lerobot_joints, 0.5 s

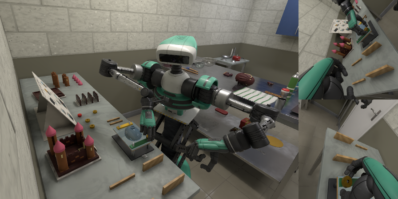R joints 116 28 -102 123 68 -57 59, 397 73 89, 1 -2 -100, 69 72 -1, 36, tips 15 21 124, 24 73 126, 6 73 125, -10 41 66, -22 40 59. L joints 103 82 -80 88 133 -74 -88, 518 366 188, 39 -13 -91, -4 99 -16, 16, tips 17 -26 107, 17 -69 108, 6 -44 74, -10 -40 66, -21 -39 60. Torso joints 207. Base. Camera 987 482 658, -72 -53 -45, -61 79 7
{"right_j1.pos": 116.2, "right_j2.pos": 27.9, "right_j3.pos": -101.8, "right_j4.pos": 123.1, "right_j5.pos": 68.5, "right_j6.pos": -57.2, "right_j7.pos": 58.5, "right_grip.pos": 38, "right_thumb_x.pos": 14.8, "right_thumb_y.pos": 21.4, "right_thumb_z.pos": 123.9, "right_index_x.pos": 23.5, "right_index_y.pos": 72.7, "right_index_z.pos": 125.6, "right_middle_x.pos": 6.2, "right_middle_y.pos": 72.8, "right_middle_z.pos": 125.3, "right_ring_x.pos": -9.9, "right_ring_y.pos": 40.6, "right_ring_z.pos": 65.5, "right_little_x.pos": -21.5, "right_little_y.pos": 39.6, "right_little_z.pos": 58.6, "left_j1.pos": 102.5, "left_j2.pos": 81.6, "left_j3.pos": -80.0, "left_j4.pos": 88.4, "left_j5.pos": 132.9, "left_j6.pos": -74.1, "left_j7.pos": -87.8, "left_grip.pos": 16, "left_thumb_x.pos": 17.0, "left_thumb_y.pos": -25.6, "left_thumb_z.pos": 106.6, "left_index_x.pos": 17.0, "left_index_y.pos": -68.7, "left_index_z.pos": 108.0, "left_middle_x.pos": 6.4, "left_middle_y.pos": -43.7, "left_middle_z.pos": 74.3, "left_ring_x.pos": -10.0, "left_ring_y.pos": -39.9, "left_ring_z.pos": 65.8, "left_little_x.pos": -21.1, "left_little_y.pos": -38.8, "left_little_z.pos": 59.7, "t1.pos": 207.2, "forward.pos": 0.0, "left.pos": 0.0, "turn_left.pos": 0.0}

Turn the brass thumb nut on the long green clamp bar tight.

{"right_j1.pos": 103.7, "right_j2.pos": 29.8, "right_j3.pos": -91.9, "right_j4.pos": 107.5, "right_j5.pos": 106.2, "right_j6.pos": -54.8, "right_j7.pos": -22.2, "right_grip.pos": 38, "right_thumb_x.pos": 14.9, "right_thumb_y.pos": 21.1, "right_thumb_z.pos": 123.9, "right_index_x.pos": 24.4, "right_index_y.pos": 73.3, "right_index_z.pos": 125.6, "right_middle_x.pos": 6.2, "right_middle_y.pos": 73.5, "right_middle_z.pos": 125.1, "right_ring_x.pos": -9.9, "right_ring_y.pos": 40.3, "right_ring_z.pos": 65.1, "right_little_x.pos": -21.4, "right_little_y.pos": 38.7, "right_little_z.pos": 59.9, "left_j1.pos": 102.5, "left_j2.pos": 81.5, "left_j3.pos": -80.0, "left_j4.pos": 88.4, "left_j5.pos": 132.9, "left_j6.pos": -74.1, "left_j7.pos": -87.8, "left_grip.pos": 16, "left_thumb_x.pos": 16.9, "left_thumb_y.pos": -24.8, "left_thumb_z.pos": 106.7, "left_index_x.pos": 16.7, "left_index_y.pos": -68.7, "left_index_z.pos": 107.9, "left_middle_x.pos": 6.4, "left_middle_y.pos": -43.8, "left_middle_z.pos": 74.4, "left_ring_x.pos": -10.1, "left_ring_y.pos": -39.6, "left_ring_z.pos": 65.5, "left_little_x.pos": -21.4, "left_little_y.pos": -39.2, "left_little_z.pos": 59.1, "t1.pos": 207.3, "forward.pos": 0.0, "left.pos": 0.1, "turn_left.pos": 0.0}
